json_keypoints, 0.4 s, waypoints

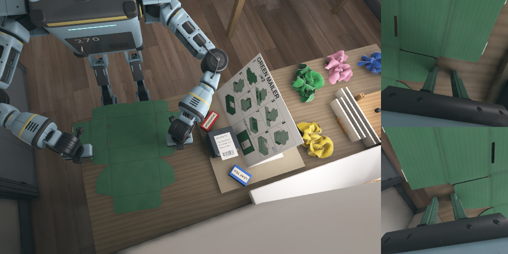R 529 -167 12, 0 -1 -100, 5 100 -1, 30. L 549 258 12, 1 1 -100, 5 100 1, 30. Base. Camera 862 177 1095, -34 13 -93, 20 98 7
{"right": {"points": [529.4, -165.3, 132.3, 528.1, -191.3, 12.6, 530.7, -141.8, 12.0]}, "left": {"points": [548.2, 256.9, 132.2, 550.0, 282.5, 12.3, 547.6, 232.6, 12.0]}, "base": [0.0, 0.0, 0.000]}

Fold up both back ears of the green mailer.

{"right": {"points": [529.8, -151.7, 166.1, 528.7, -177.4, 46.2, 531.3, -127.1, 45.9]}, "left": {"points": [548.2, 255.5, 129.2, 549.9, 280.9, 9.3, 547.5, 230.7, 9.1]}, "base": [-0.1, 0.1, 0.000]}
